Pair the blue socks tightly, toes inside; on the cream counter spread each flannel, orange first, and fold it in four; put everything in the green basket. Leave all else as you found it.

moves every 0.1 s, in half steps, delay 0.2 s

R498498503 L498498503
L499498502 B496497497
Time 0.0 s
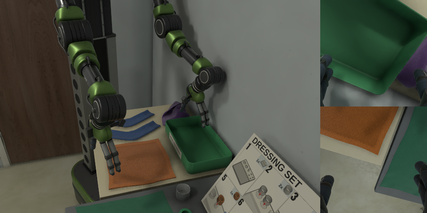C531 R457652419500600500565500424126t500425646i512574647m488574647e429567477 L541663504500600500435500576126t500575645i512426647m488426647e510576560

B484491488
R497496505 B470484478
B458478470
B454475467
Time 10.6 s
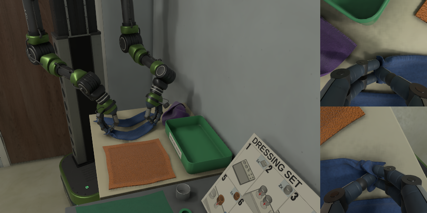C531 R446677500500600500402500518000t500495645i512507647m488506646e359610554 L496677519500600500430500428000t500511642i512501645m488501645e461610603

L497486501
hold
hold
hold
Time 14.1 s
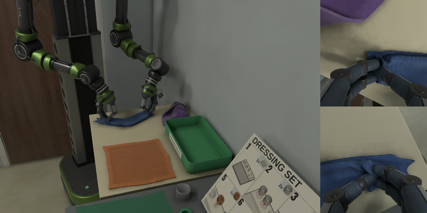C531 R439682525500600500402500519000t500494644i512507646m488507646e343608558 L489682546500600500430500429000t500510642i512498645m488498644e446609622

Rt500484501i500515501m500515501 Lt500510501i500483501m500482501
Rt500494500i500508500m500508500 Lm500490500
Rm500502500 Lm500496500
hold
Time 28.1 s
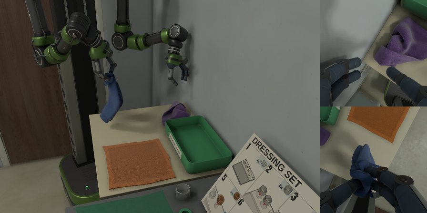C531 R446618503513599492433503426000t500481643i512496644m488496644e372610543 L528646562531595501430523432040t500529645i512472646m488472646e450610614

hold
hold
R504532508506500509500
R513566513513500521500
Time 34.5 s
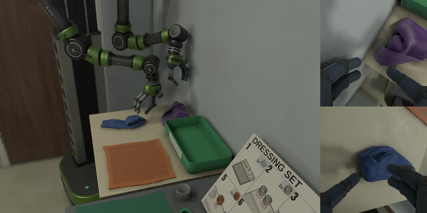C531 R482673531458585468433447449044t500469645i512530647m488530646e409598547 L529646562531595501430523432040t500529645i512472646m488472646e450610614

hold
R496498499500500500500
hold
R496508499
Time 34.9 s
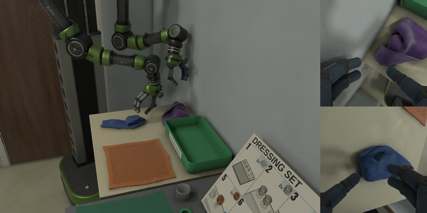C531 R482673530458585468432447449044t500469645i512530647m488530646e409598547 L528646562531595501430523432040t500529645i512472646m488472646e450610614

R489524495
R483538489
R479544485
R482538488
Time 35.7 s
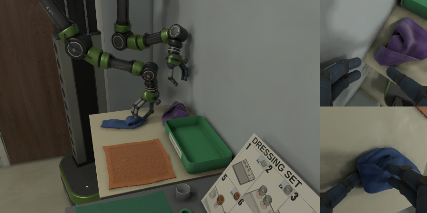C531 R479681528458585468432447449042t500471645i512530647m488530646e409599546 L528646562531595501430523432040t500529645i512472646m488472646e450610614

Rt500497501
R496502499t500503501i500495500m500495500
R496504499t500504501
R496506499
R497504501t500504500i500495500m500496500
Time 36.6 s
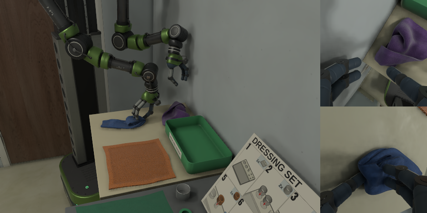C531 R479682528458585468432447449025t500480645i512522646m488523646e409598546 L528646562531595501430523432040t500529645i512472646m488472646e450610614

R497504501t500503501i500495500m500496500
R499504502t500503501i500495500m500496500
R499504502t500503501i500495500m500496500
R497506501t500503501i500495500m500496500
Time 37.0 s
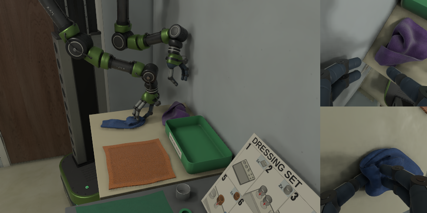C531 R479683528458585468432447449015t500485645i512517647m488518646e410598546 L528646562531595501430523432040t500529645i512472646m488472646e450610614

Rt500504500i500495500m500496500
Rt500504501i500495500m500495500
R497502501t500503501i500494500m500495500
Rt500504501i500494500m500495500
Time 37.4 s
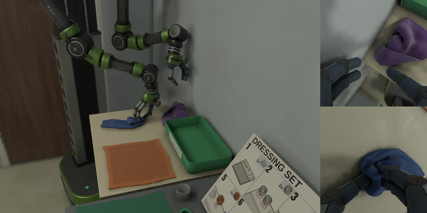C531 R479684528458585468433447449006t500491645i512512647m488515647e410598546 L528646562531595501430523432040t500529645i512472646m488472646e450610614

Rt500505500i500493499m500494500
Rt500500499i500491499m500493500
Rt500499499i500496498m500492499
Rm500491498
Rt500501500i500494498m500495498
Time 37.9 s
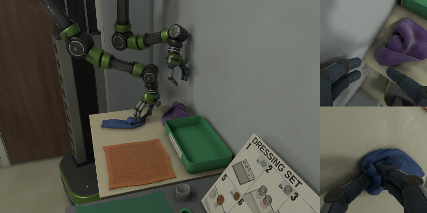C531 R479684528457585468433447449002t500492646i512511649m488512649e410598546 L528646562531595501430523432040t500529645i512472646m488472646e450610614

Rt500505498i500491497m500493497
R497496501503500495500t500509497i500488496m500490496
R491478496515500481500t500511495i500486495m500488495
R485458490528502463500
R474446485536504447500i500487495
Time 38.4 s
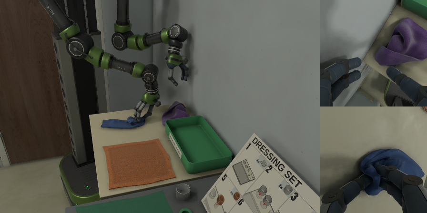C531 R479684528459585469432448448001t500491646i512510648m488510648e407599546 L528646562531595501430523432040t500529645i512472646m488472646e450610614

R467446485539508439500
R460456485538516434500
R454466486537524431500
R447478486536530426500
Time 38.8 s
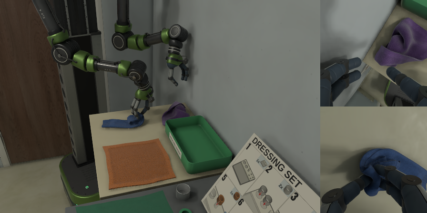C531 R476676527486598489420482443001t500491646i512508648m488509647e384608545 L528646562531595501430523432040t500529645i512472646m488472646e450610614

R442484485536536423500
R440492485534538426500
R442498485530540431500
R449508487523538441500
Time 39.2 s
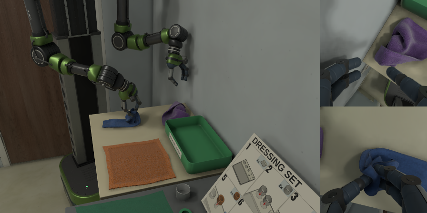C531 R468672525529595509414530459000t500491646i512508648m488509647e359610553 L528646562531595501430523432040t500529645i512472646m488472646e450610614

R454516490515536452500
R460524492509534465500
R462532496505534475500
R463536497504532481500
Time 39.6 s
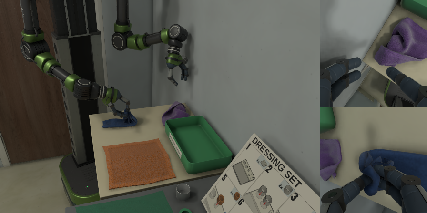C531 R461673523561579512423562484000t500491646i512508648m488508647e348608562 L528646562531595501430523432040t500529645i512472646m488472646e450610614

R465536498501530484500
R475526498501522488500
hold
hold
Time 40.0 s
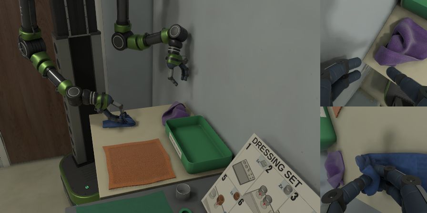C531 R455679522571571501429571499000t500491646i512508648m488508647e344607565 L528646562531595501430523432040t500529645i512472646m488472646e450610614

hold
hold
hold
hold
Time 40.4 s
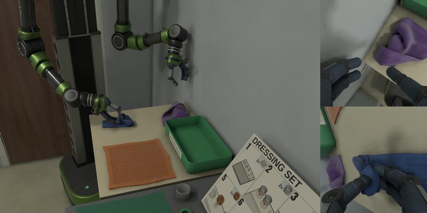C531 R454680521572569499431572501000t500491646i512508648m488508647e344607566 L528646562531595501430523432040t500529645i512472646m488472646e450610614

R499496502t500510495i500491495m500492496
Rt500502497i500499497m500500498
R499494502t500493499i500508498m500508499
R497494501t500489500i500511499m500510500
R487494501t500489501i500511500m500511500
R473496501m500506501
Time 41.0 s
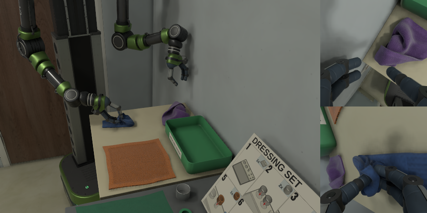C531 R454680521572569499431572501006t500488644i512511646m488512646e343607566 L528646562531595501430523432040t500529645i512472646m488472646e450610614

R460496502t500498500i500503500
R454494503501500503500
R459480503499500512500t500501500i500499500m500499500
R466464504500500522500
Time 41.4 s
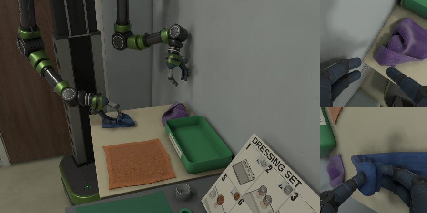C531 R450679521572569499431572501023t500479645i512520646m488520647e341606570 L528646562531595501430523432040t500529645i512472646m488472646e450610614

R476444503501498534500
R484432501501500542500
R489436498500502539500
R495458497
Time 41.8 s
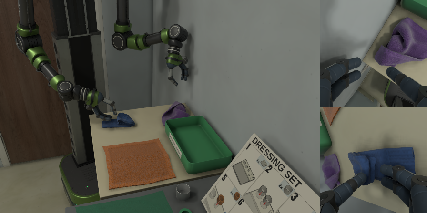C531 R444673522561579500421561501022t500480645i512519646m488519647e336603574 L528646562531595501430523432040t500529645i512472646m488472646e450610614

hold
hold
hold
hold
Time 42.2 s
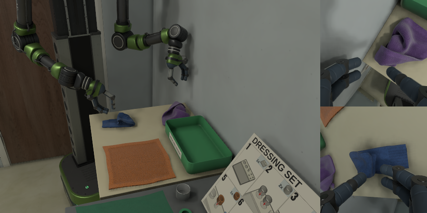C531 R443666521550587499413550502022t500480645i512519646m488519647e334603574 L528646562531595501430523432040t500529645i512472646m488472646e450610614

hold
R517504504498494521500t500496500i500505500m500504500
R536506508495488540500t500487500i500513500m500513500
R553508507492484558500
R563510507490482568500
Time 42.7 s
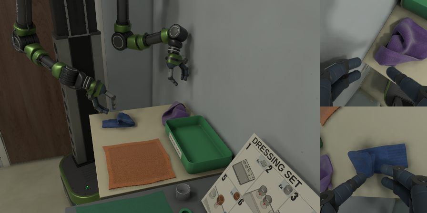C531 R445667522541591500409541498029t500476645i512523646m488522647e336605569 L528646562531595501430523432040t500529645i512472646m488472646e450610614

R573512506489480580500
R579512508486480588500
R581512509485480589500
R577514511487480586500
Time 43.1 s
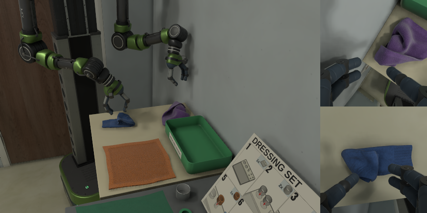C531 R456670524499600496401498485047t500467645i512531646m488532647e358610553 L528646562531595501430523432040t500529645i512472646m488472646e450610614

R571516512488480581500
R552510509491484559500
R527504506495492533500
hold
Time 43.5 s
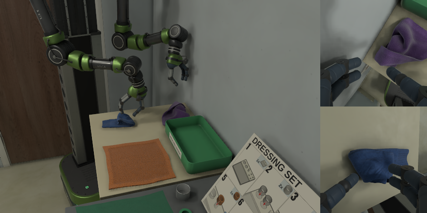C531 R468673525453587485416451476048t500467645i512532646m488532647e395605545 L528646562531595501430523432040t500529645i512472646m488472646e450610614

hold
hold
hold
hold
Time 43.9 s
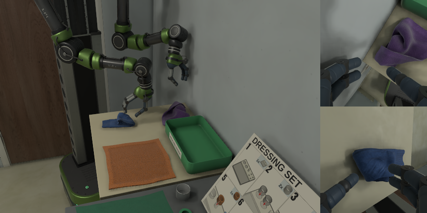C531 R469673525449585484419447476048t500467645i512532646m488532647e398603545 L528646562531595501430523432040t500529645i512472646m488472646e450610614

R494516498
R487532498
R479544498
R479542498
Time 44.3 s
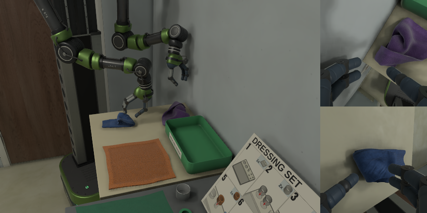C531 R468675525449585484419447476048t500467645i512532646m488532647e398604545 L528646562531595501430523432040t500529645i512472646m488472646e450610614

R484530499
hold
hold
hold
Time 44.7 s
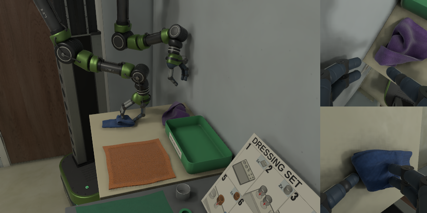C531 R466681525449585484419447476046t500468645i512532646m488532647e397604545 L528646562531595501430523432040t500529645i512472646m488472646e450610614

Rt500498501
R496502499t500503501i500496501m500495500
R496504499t500504501
R497506501t500504500i500495500m500494499
R499506502t500505500i500494500m500494500
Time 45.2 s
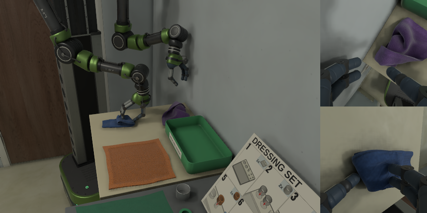C531 R466681525450585485419447476043t500470645i512530647m488530647e397604545 L528646562531595501430523432040t500529645i512472646m488472646e450610614

R499506502t500505500i500494500m500495500
Ri500495500m500495500
R497504501t500504501i500494500m500495500
R499506502t500504501i500494500m500495500
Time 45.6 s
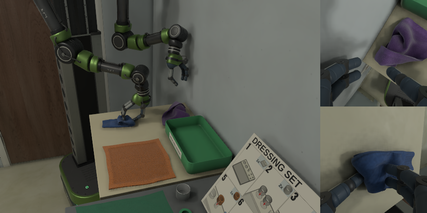C531 R466682525449585485419447476029t500478645i512524647m488524647e398604545 L528646562531595501430523432040t500529645i512472646m488472646e450610614

R499506502t500504501i500494500m500495500
R499506502t500505500i500494500m500494500
R499506502t500505500i500494499m500494499
R499506502t500505500i500494499m500494499
